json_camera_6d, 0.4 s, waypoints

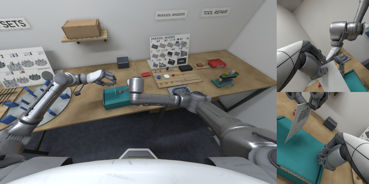R -56 -7 692, -3 56 83, -24 -81 54, 0, tips 18 45 131, 26 56 136, 6 51 133, -11 55 131. L -160 -58 590, 67 29 69, -69 59 42, 6, tips 17 -40 133, 25 -62 134, 6 -63 134, -11 -60 132. Base. Head 0 52. Camera 623, 0 -62 -78
{"right": {"position": [-0.056, -0.007, 0.692], "rotation": [-0.970, 0.188, -0.156, -0.243, -0.809, 0.536], "gripper": 0.000, "thumb": [0.018, 0.045, 0.131], "index": [0.026, 0.056, 0.136], "middle": [0.006, 0.051, 0.133], "ring": [-0.011, 0.055, 0.131]}, "left": {"position": [-0.160, -0.058, 0.590], "rotation": [0.284, 0.755, -0.591, -0.690, 0.590, 0.421], "gripper": 0.006, "thumb": [0.017, -0.040, 0.133], "index": [0.025, -0.062, 0.134], "middle": [0.006, -0.063, 0.134], "ring": [-0.011, -0.060, 0.132]}, "base": [0.000, 0.000, 0.000], "head": [0.001, 0.900]}

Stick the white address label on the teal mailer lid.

{"right": {"position": [-0.056, -0.002, 0.698], "rotation": [-0.969, 0.190, -0.155, -0.245, -0.802, 0.545], "gripper": 0.000, "thumb": [0.018, 0.045, 0.131], "index": [0.025, 0.054, 0.136], "middle": [0.007, 0.054, 0.135], "ring": [-0.011, 0.056, 0.132]}, "left": {"position": [-0.162, -0.062, 0.584], "rotation": [0.283, 0.753, -0.594, -0.689, 0.591, 0.421], "gripper": 0.006, "thumb": [0.017, -0.040, 0.134], "index": [0.025, -0.062, 0.134], "middle": [0.006, -0.063, 0.134], "ring": [-0.011, -0.060, 0.132]}, "base": [0.000, 0.000, 0.000], "head": [0.001, 0.900]}
